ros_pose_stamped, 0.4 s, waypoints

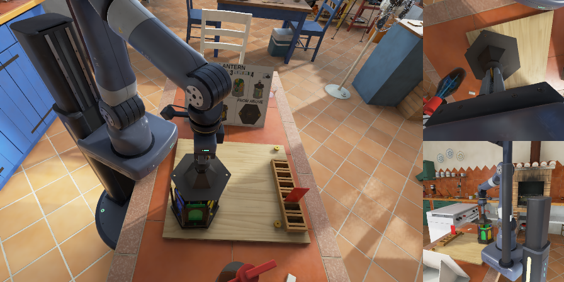R 387 -59 307, 0 1 -100, -51 86 1, 5. Base. Camera 521 -353 748, -24 61 -75, 89 45 8
pose: {position: {x: 0.3872, y: -0.0587, z: 0.3065}, orientation: {x: -0.262, y: 0.965, z: 0.007, w: 0.000}}
gripper: {position: 0.0049}
base: {forward: 0.0000, left: 0.0000, turn_left: 0.000}

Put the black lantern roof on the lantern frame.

pose: {position: {x: 0.3837, y: -0.0776, z: 0.2923}, orientation: {x: -0.251, y: 0.968, z: 0.003, w: 0.001}}
gripper: {position: 0.0000}
